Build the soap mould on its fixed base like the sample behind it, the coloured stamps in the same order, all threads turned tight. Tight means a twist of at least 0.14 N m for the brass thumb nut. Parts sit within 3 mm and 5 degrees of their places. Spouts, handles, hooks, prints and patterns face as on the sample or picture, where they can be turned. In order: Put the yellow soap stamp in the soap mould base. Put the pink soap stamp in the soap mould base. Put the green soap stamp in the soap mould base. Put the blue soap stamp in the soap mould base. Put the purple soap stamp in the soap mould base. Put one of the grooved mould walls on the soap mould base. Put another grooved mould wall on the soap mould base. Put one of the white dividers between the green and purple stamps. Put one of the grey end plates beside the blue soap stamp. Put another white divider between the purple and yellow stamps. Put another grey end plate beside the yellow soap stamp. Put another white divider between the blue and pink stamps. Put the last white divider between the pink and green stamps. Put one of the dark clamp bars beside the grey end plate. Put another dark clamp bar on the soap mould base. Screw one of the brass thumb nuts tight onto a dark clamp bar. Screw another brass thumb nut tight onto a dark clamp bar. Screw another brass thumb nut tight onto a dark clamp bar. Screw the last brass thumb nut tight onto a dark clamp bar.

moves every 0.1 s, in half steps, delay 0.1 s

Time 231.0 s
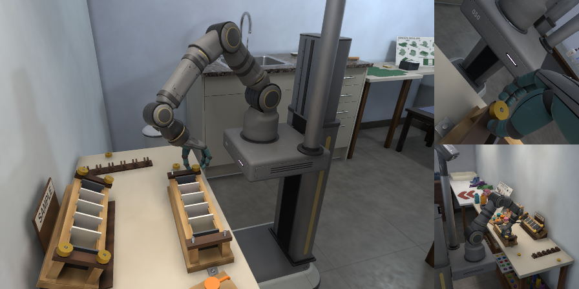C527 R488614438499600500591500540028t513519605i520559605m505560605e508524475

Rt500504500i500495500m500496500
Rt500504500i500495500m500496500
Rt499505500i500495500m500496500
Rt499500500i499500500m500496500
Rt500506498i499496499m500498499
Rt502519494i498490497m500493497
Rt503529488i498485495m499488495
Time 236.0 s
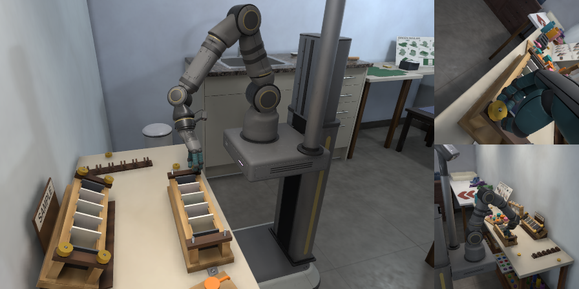C527 R488614438500600500535500406013t499529601i521557606m505554604e525512489

Rt507488502i499507499m500509500
Rt511486503m501511501
Rt513486503m501510502
Rt508494502m501503501
R497496501t504497501i500502501m500501501
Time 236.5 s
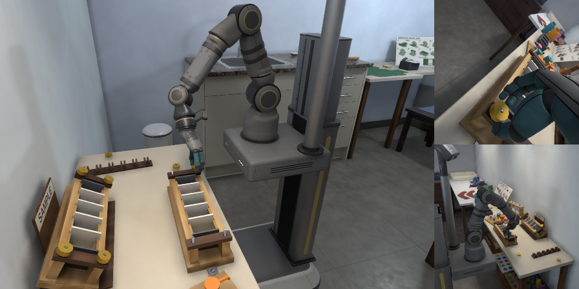C527 R489614438500600500535500407037t511515604i520563605m505565605e525512490

R499480502i500502500
R496462505
R482458528500502500500i500501500
R466466556500504500500
R447494585500506500500
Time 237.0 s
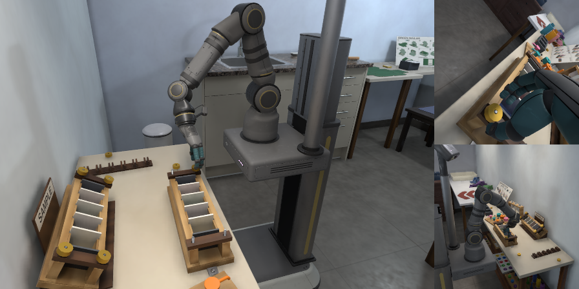C527 R487608441500600500535500406040t513513604i520566605m505566606e528511491

R437518601500508500500
R432542608500508500500
R435556606500508500500
R440568600500508500500e426532512
R448574588
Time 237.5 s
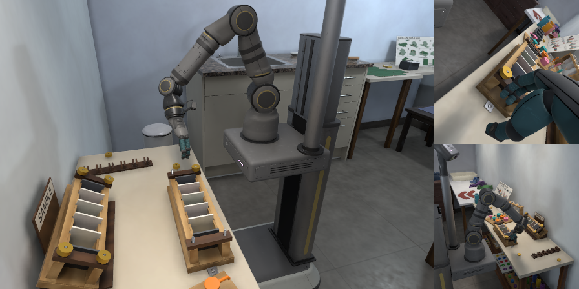C527 R474614461500600500530500405040t513513604i520566605m505565606e518514495

R461570563502506501500
R475560540
R490538518
R495518507500500500500
hold
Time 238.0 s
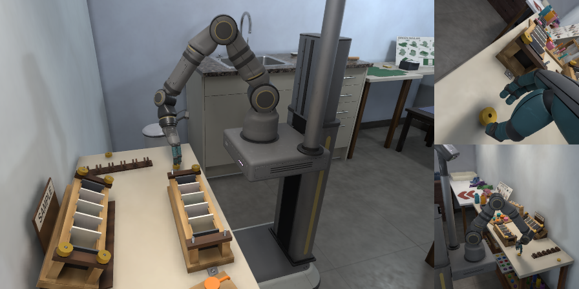C527 R468626471500600500527500404040t513513604i520566605m505565606e508520496

hold
hold
R500514500t500505500i500495500m500494500
R500528500
R500534500t500505500i500495500
R499530502t500505500i500494500m500494500
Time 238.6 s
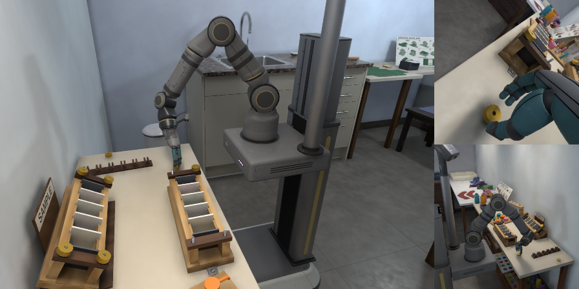C527 R468629471500600500527500404032t513517605i520562605m505561606e506522496

R500520500t500504500i500494500m500494500
Rt500504500i500494500m500494500
Rt500505500i500494500m500494500
Rt499500500i500494500m500499500
Rt500505499i499497499m500497499
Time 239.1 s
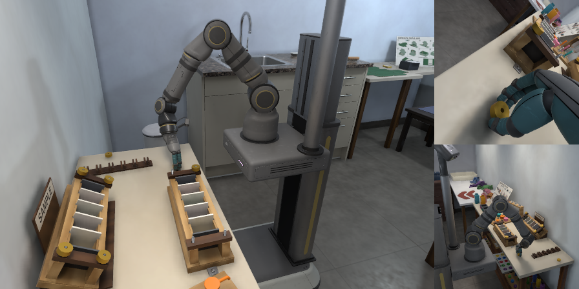C527 R468633471500600500527500404022t513520605i520555606m505554606e504523496

Rt501515496i499494498m500493497
Rt503525492i498491496m499489495
Rt503526491i498490496m499488495
Rt503526491i498488496m499487494
Rt502518495i499491498m500490496
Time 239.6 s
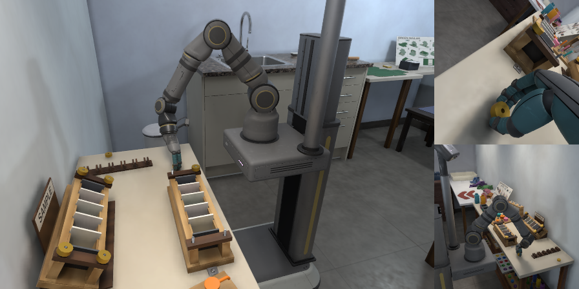C527 R468633471500600500527500404019t513522604i520553605m505554606e504523496

hold
hold
hold
hold
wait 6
R500482500
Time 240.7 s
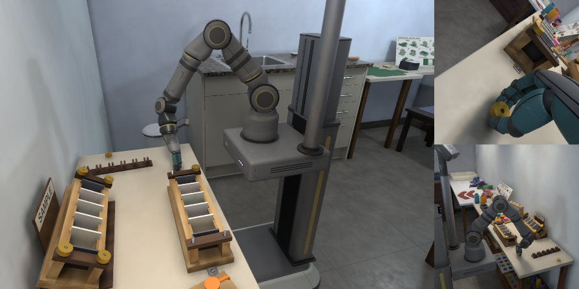C527 R468633471500600500527500404019t513522605i520553606m505554606e504523496

R499464496500494500500
R501438479500478500500
R502422458500458500500
R504416434500434500500
R506420415500416500500
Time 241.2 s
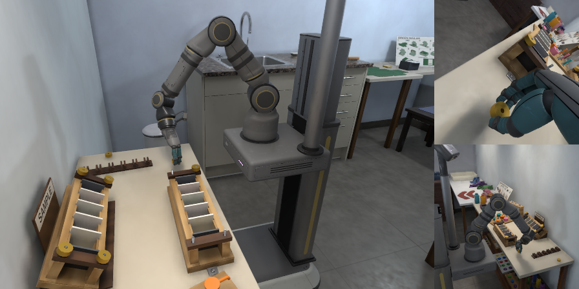C527 R468623467500600500541500409019t513522605i520553606m505554605e509519494

R508430405500406500500
R509438401501402498500
R510448400501400498500
R507456401500400500500
R507468403500404500500
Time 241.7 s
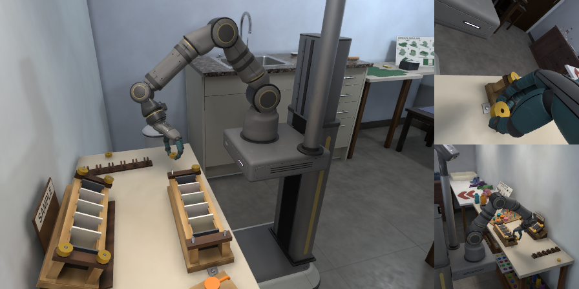C527 R470609447500600500590500456019t513522605i520553606m505554605e505523484

R508480412500414500500
R505502438500440500500e481538445
R504520465500466500500
R500522487
hold
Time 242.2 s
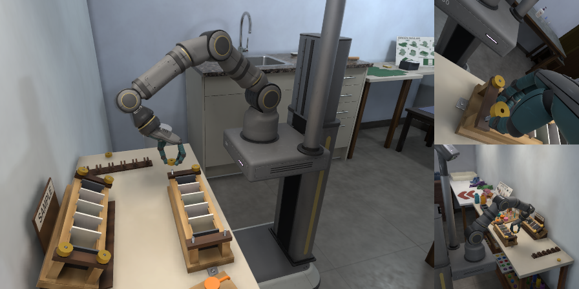C527 R471608433500600501600500502019t513522605i520553606m505554605e501531474

hold
hold
hold
R499502504
R501506504
R501510504
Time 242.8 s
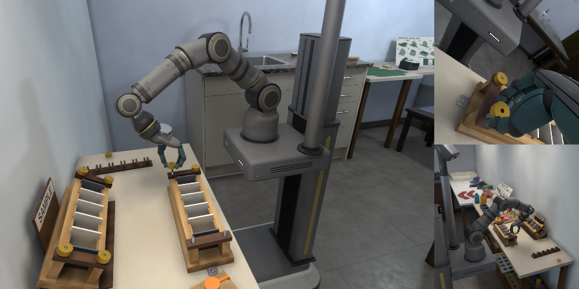C527 R471609433500600500600500503019t513522605i520553606m505554605e501531473

R499512502
R499514502
R499514502
hold
R499504502
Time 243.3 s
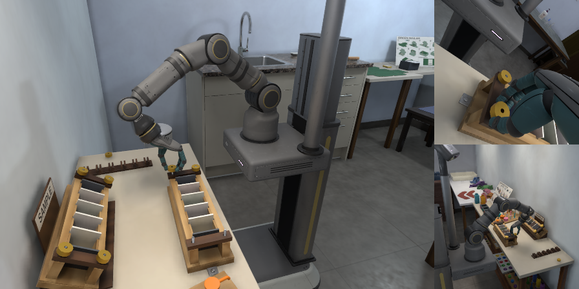C527 R471612433500600500600500503019t513522605i520553606m505554605e500532473

hold
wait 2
R499504502
R499508502500506500500
R500510500500544500500
R500506500498588499500
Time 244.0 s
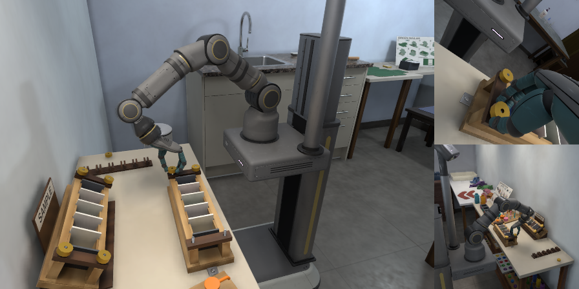C527 R471614433500600501600500497019t513522605i520553606m505554605e500532474

R500500500498624499500
R500500500498638499500
R498500499500642500500
R497500501500642500500
R497500501500642500500
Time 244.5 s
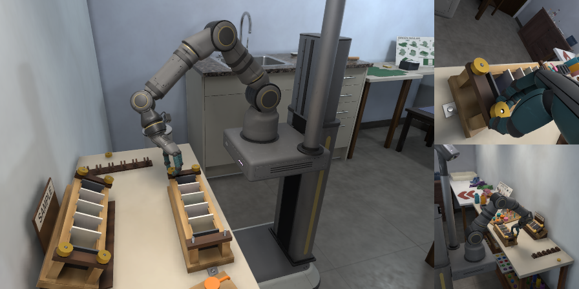C527 R471614433500600500556500417019t513521605i520552606m505553605e509521484

R497500501500634500500
R497500503500596500500
R499500504500552500500
hold
hold
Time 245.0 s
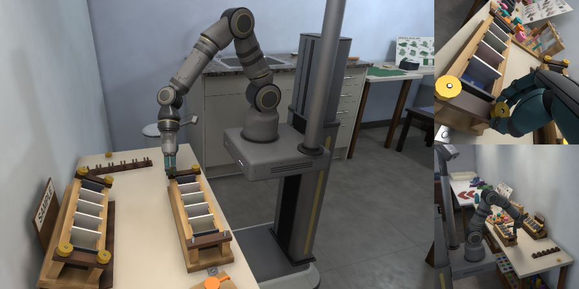C527 R471614433500600500496500400019t512522605i520553606m505554606e519514487

hold
Rt503514496i499494498m500492497
Rt501505499i500498499m500497499
Rt500499500i500501500m500501500
R501498498t500498500m500501500
R512498485t500498500i499502500m500501500
R522498467t500498500i500502500m500502500
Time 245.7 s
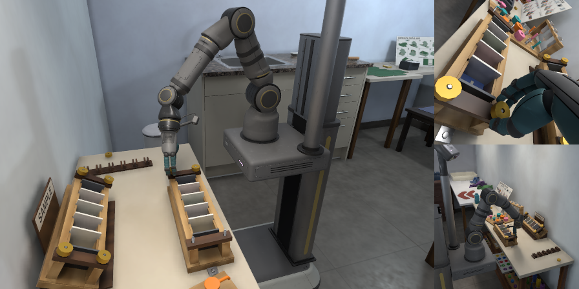C527 R471614432500600500496500400023t512519605i521555606m505556606e520514487

R522498455t501495500i500507500m500506500
R512498449t502496499i500508499m500507499
R489500454t501500499
R470500466t499504499e480514478
R455500489t497505499i500501500
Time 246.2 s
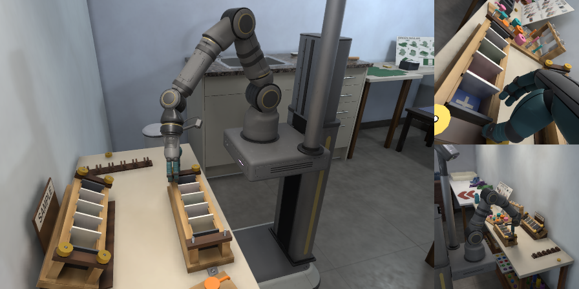C527 R473614424501600501496501400041t519509604i520563605m505563605e518515484

R452500511t493506499
R462500531t491503500
R480502546t489496501
R505502546t490490502
R527502537t494486502
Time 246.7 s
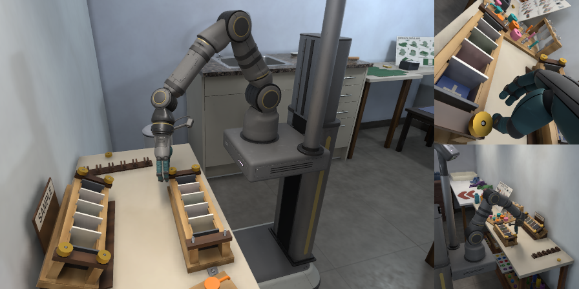C527 R467613428500600500496500400027t509523603i520563605m505563605e517516485

R541502516t498486502
R542500494t503490501
R529500472t505495501
R512500460500500500500t506500500
R489500460t505504500
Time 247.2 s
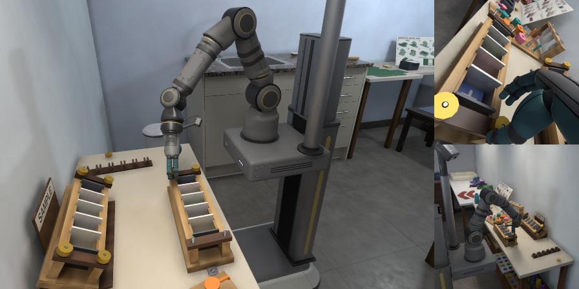C527 R474614427500600500496500400047t510503604i520563605m505563605e520514485

R471500469t504509500
R458500487t500512500
R452500509t494514500
R460500528t490513500
R472502543t483510500
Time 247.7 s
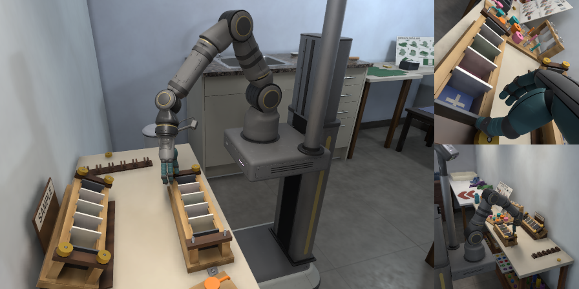C527 R470614424501600500496500400030t528520603i520563605m505563605e517516483

R494502547t482499501
R520502541t485490502
R537502521t490481503
R545502499t498478503
R536504475t506482502
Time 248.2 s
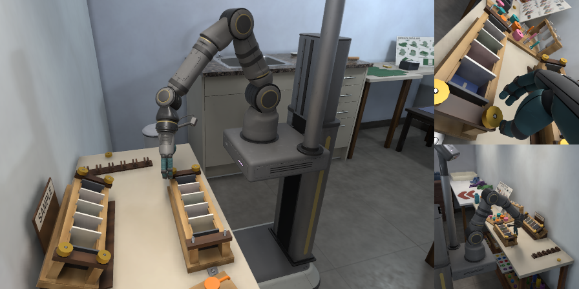C527 R471614430500600500496500400035t498516602i520563605m505563605e519514486

R518502460t512491502
R493502459t513500502
R472500465t512508501
R457500485t506514500
R452500504t498517500
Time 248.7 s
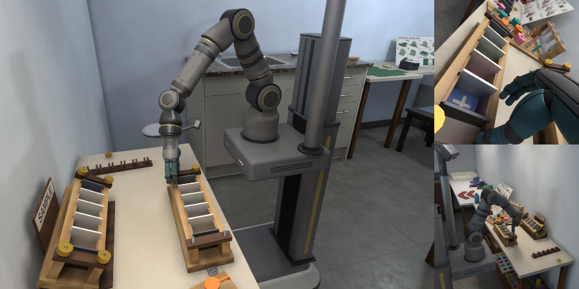C527 R472614423500600501496501400049t523501604i520563605m505563605e518516484

R460500528t495516500
R473498541t489517500
R485484543t485515500
R492472540t481510500
R505470534t479508500
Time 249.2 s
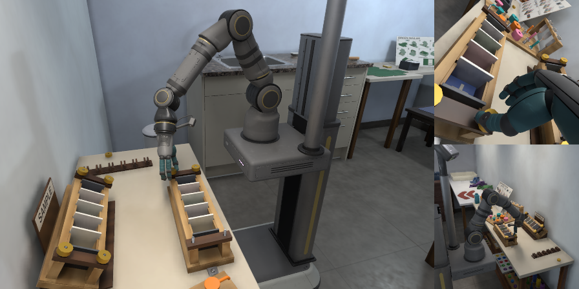C527 R468612430500600500495500400035t525516604i520563605m505563605e518515486

R517482525t484507499
R519502517t492499500
R511518510t499495501
R502524505t502494501
R499520502
